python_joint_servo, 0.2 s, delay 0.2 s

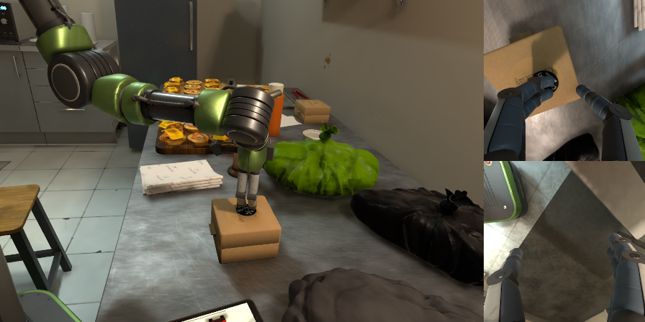R joints 0 39 37 0 -116 0, 600 -221 825, 0 0 -100, 100 0 0, 126, tips 0 -75 146, 12 74 147, -12 74 147. L joints 12 27 68 -48 -102 -85, 577 428 896, -5 13 -99, -41 90 14, 34, tips 0 27 145, 12 -24 146, -12 -24 146. Torso joints 695. Camera 889 -74 1271, -50 74 -45, 81 58 6
right.servo_j([0.000, 0.680, 0.644, 0.000, -2.022, 0.000])
right.gripper.move(0.126)
right.move_thumb(0.000, -0.075, 0.146)
right.move_index(0.012, 0.074, 0.147)
right.move_middle(-0.012, 0.074, 0.147)
left.servo_j([0.212, 0.466, 1.186, -0.835, -1.776, -1.485])
left.gripper.move(0.034)
left.move_thumb(0.000, 0.027, 0.145)
left.move_index(0.012, -0.024, 0.146)
left.move_middle(-0.012, -0.024, 0.146)
torso.move(0.695)

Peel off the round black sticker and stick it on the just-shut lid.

right.servo_j([0.000, 0.679, 0.646, 0.000, -2.023, 0.000])
left.servo_j([0.175, 0.463, 1.238, -0.830, -1.828, -1.496])
left.gripper.move(0.043)
left.move_thumb(0.000, 0.030, 0.145)
left.move_index(0.012, -0.031, 0.147)
left.move_middle(-0.012, -0.031, 0.147)
